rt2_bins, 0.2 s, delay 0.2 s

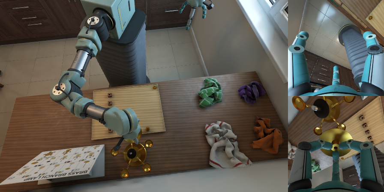R 375 -611 316, 0 0 -100, -76 65 0, 19, tips 0 -18 132, 15 8 132, -15 8 133. L 471 112 426, 0 0 -100, 0 -100 0, 142, tips 0 82 147, 71 -41 147, -71 -41 147. Base. Camera 481 -685 1010, -15 36 -92, 94 34 -2

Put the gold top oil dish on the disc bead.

0 135 120 126 128 128 127 247 128 128 128 128 128 128 128 128 128 128 128 128 128 128 128 0 128 128 128 128 128 128 128 128 128 128 128 128
